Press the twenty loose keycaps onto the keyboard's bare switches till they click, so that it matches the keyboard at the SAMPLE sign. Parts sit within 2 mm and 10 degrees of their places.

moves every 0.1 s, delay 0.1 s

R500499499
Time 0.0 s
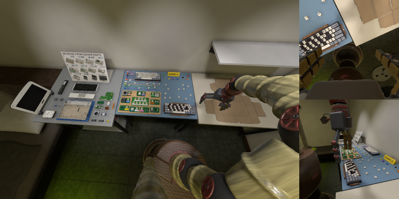C563 R614672325500600500589500455132e569538255

B499504500
R500498499 B496513500
B492525500
B489536500
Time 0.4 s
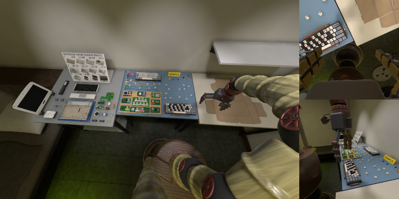C563 R612672325500600500589500455132e566539255

B487543500
B487544500
B488540500
B490532500
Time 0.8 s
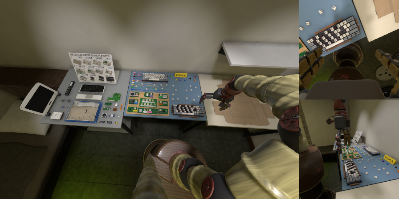C563 R614671325501600499589499455132e571538255

B493521500
hold
hold
hold
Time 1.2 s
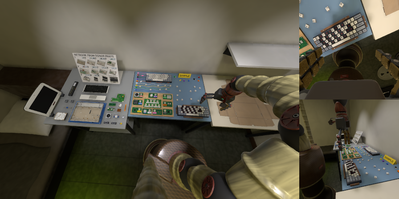C563 R615672325500600500589500455132e570538255

hold
hold
R499502503500501500460
R503508508501503500460
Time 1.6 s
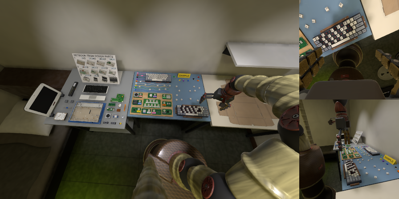C563 R614672326500600500589500454132e570539256

R506517517501505500460
R508525525500508500500
R509532532500511500500
R510535536501513500460
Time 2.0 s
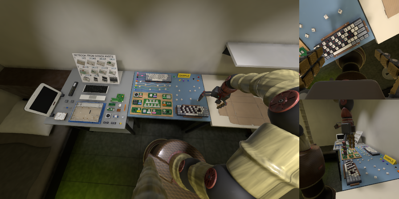C563 R617685338500600499581500442119e576545268

R510537538501514499460
R510537538501515499460
R509536536502516500460
R509535533502516500460
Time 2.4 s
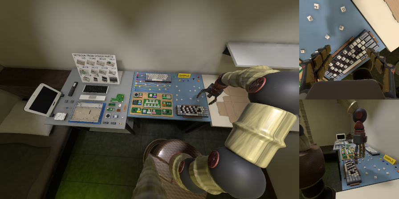C563 R621699352500600499568499427087e584558285

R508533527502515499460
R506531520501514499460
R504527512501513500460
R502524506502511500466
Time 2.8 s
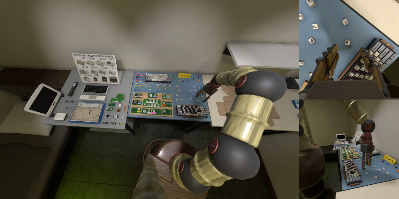C563 R623714362500600499551499414051e588570295

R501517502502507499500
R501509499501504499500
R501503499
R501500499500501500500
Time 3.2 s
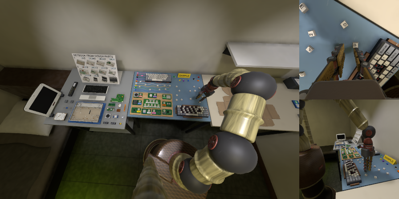C563 R623719363501600500545500411026e589574298

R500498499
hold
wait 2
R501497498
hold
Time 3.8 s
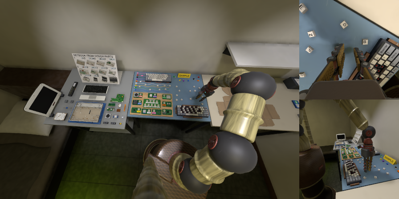C563 R623719363501600500544500410026e589574298

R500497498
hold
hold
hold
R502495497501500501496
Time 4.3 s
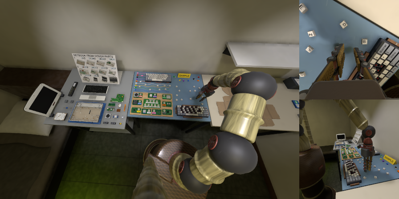C563 R623719362501600500544500410026e589573297

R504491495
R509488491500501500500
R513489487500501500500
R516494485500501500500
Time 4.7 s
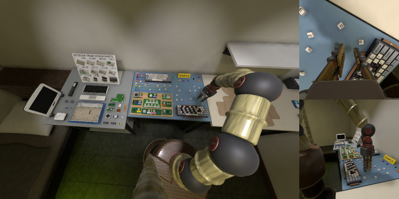C563 R627715359500600501544501410025e591571294

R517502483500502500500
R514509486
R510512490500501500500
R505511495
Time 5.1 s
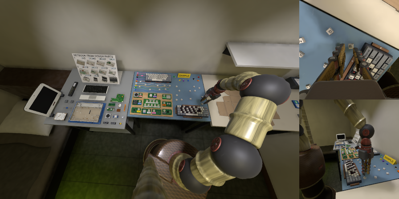C563 R633719354499600501542501409022e594572293

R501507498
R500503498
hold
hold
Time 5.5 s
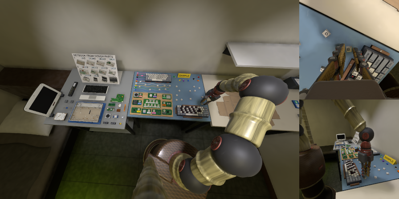C563 R633721353500600501542501409022e595573293

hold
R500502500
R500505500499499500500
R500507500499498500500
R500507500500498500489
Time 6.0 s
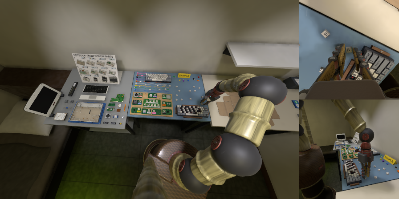C563 R633723354500600500542500409022e596575295

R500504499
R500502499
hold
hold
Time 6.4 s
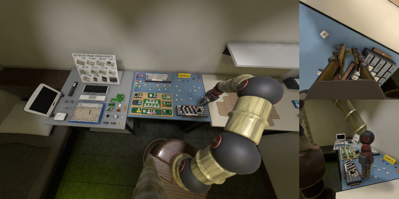C563 R633725354500600500544500410015e596577295

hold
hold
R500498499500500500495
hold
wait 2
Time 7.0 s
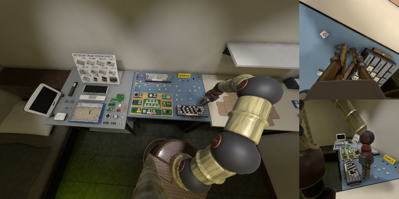C563 R633725354500600500544500410015e596577295

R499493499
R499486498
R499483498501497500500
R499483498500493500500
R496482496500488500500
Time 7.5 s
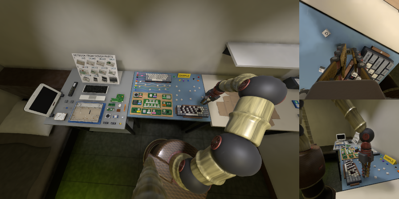C563 R633720354500600501546501411015e595573293

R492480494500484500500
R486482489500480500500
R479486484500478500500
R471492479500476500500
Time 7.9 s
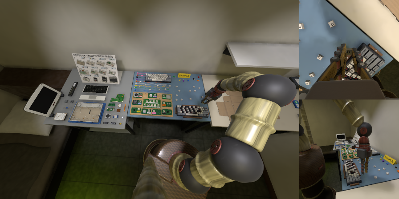C563 R628713350500600500568500426015e590566288

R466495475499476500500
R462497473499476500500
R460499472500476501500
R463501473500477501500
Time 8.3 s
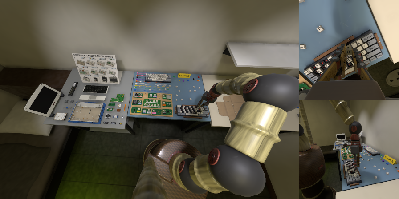C563 R614712340501600500589499455015e581559282

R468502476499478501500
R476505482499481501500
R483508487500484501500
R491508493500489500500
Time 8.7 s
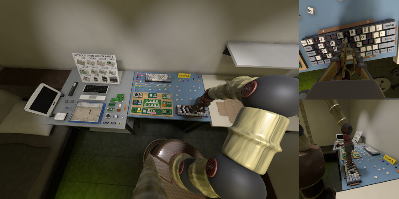C563 R601714332500600500599500484015e577557280

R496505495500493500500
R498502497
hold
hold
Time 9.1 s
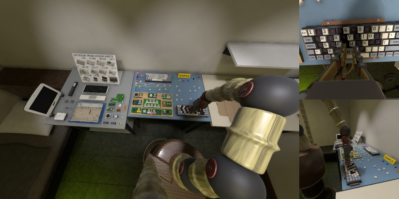C563 R599716330500600500600500493015e576557280

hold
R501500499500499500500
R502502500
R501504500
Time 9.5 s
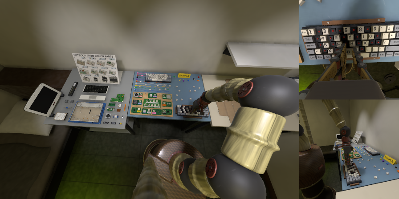C563 R599717330500600500600500494015e577558281

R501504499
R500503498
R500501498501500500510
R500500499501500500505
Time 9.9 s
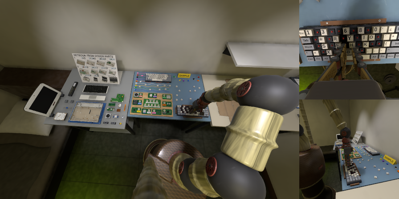C563 R599719330500600500600500494015e577559282

R500499499500500500500
hold
R501498499
hold
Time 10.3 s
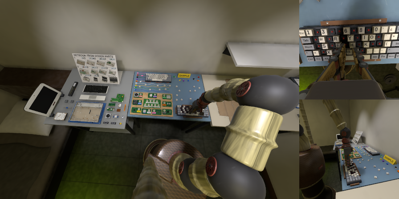C563 R599719330500600500600500494020e577559282

R501498498500500500489
R500497497
R500495496
hold
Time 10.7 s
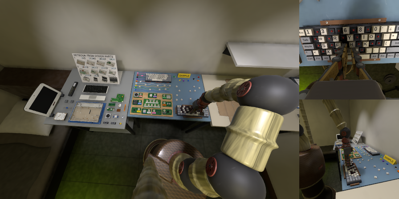C563 R599718329500600500600500494008e577559281

hold
hold
R500499499500500500492
hold
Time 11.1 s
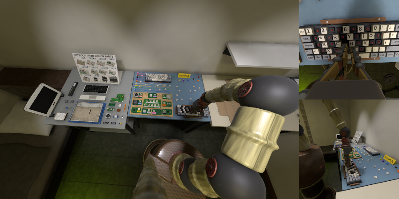C563 R599718329500600500600500494008e577558281

R500498498
hold
hold
hold
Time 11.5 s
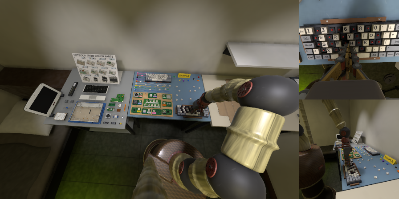C563 R599718329500600500600500494000e577558281

R500501499
R500505499
R500508499
R501509499
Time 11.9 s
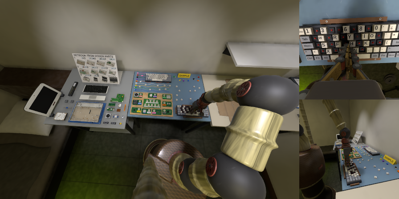C563 R599720330500600500600500494000e578559282

R501509499
hold
hold
R500501498501500500500
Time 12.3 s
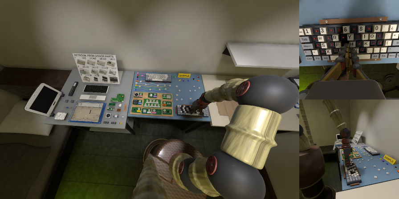C563 R600720331500600499600500494000e579560284

R500494499501500500520
R501489501
R501486505
R503487513
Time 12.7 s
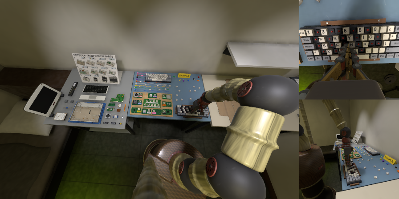C563 R600716332500600500600500494000e577558281

R505488524500499500500
R508491536
R509494545500499500500
R509498547501498500500
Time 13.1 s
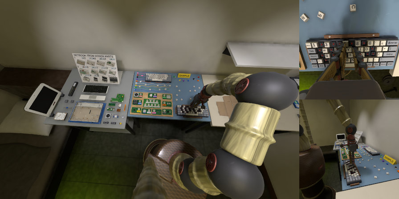C563 R602713346500600499600500496026e578561288

R509499546
R508502539501499500500
R507505531
R505510522501499500500
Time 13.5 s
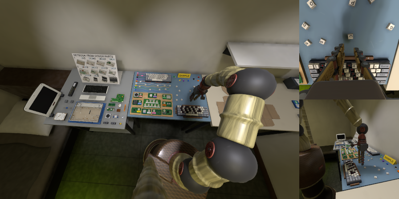C563 R606715363500600499600500497026e580568297

R503512514
R501511507501499500500
R501508502
hold
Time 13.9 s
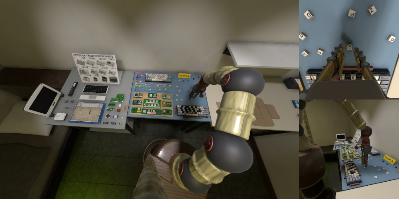C563 R606720367499600500600501499026e581573301

R500500499
hold
R500499499
hold
hold
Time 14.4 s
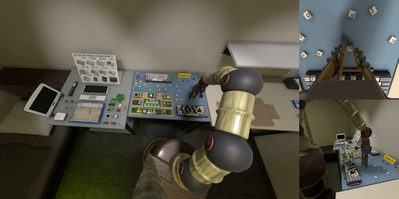C563 R606721368500600500600500499026e581574301

R501502498
R501505498
R501507498
R501507499500499500485
R500505499
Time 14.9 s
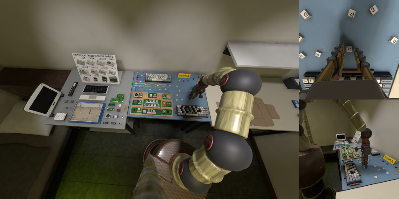C563 R607724367499600500600501499026e582576302

R500502499
hold
hold
hold
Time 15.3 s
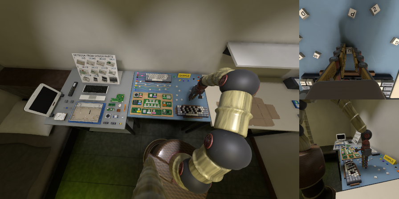C563 R607725367500600500600500500015e582576303

hold
R500499499500500500495
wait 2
R500492499
R500486498
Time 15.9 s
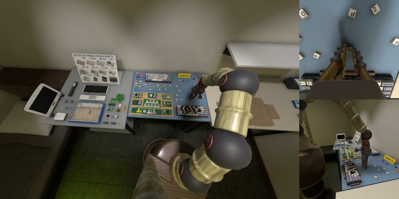C563 R606725367500600500600500500014e582576302

R500483498500496500500
R500483496500490500500
R499481494500482500500
R496479489500476500500
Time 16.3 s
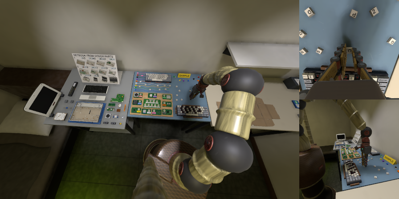C563 R606719367500600500600500510014e580571299

R492482482500472500500
R489487474500469500500
R486492467500466500500
R484495462500465500500
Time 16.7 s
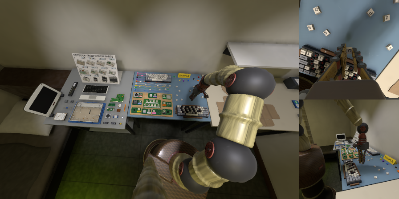C563 R603712358500600500586500551014e577563291

R483498459500465500500
R483499458499466500500
R483500460499467500500
R485502464499468500500
